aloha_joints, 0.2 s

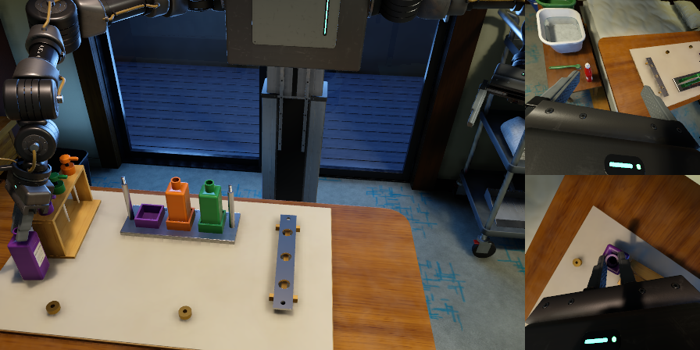R joints 90 45 -107 66 -63 -16 -26, 667 -518 140, 32 -29 -90, -68 -74 -1, 21. L joints 58 93 -45 129 -50 -1 -75, 480 428 347, 69 -34 -64, -42 -91 3, 110. Torso joints 783. Base. Camera 1289 56 820, -79 -9 -61, -12 99 1
[1.009, 1.628, -0.782, 2.246, -0.866, -0.014, -1.307, 1.00, 1.576, 0.778, -1.872, 1.154, -1.101, -0.283, -0.450, 0.19, 0.783, 0.000, 0.000, 0.000]

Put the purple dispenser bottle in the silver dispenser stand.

[1.009, 1.628, -0.782, 2.245, -0.866, -0.014, -1.308, 1.00, 1.576, 0.778, -1.872, 1.154, -1.101, -0.284, -0.450, 0.12, 0.783, 0.000, 0.000, 0.000]
